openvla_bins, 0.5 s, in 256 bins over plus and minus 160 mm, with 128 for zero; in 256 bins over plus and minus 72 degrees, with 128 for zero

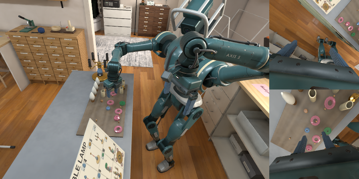R -144 26 978, -14 73 67, 68 -43 60, 51. L 150 39 548, -6 78 62, -40 -58 71, 110. Base. Camera 763, 5 -78 -62

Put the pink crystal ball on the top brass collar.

150 200 95 120 148 136 118 128 128 128 128 128 128 255 128 128 128
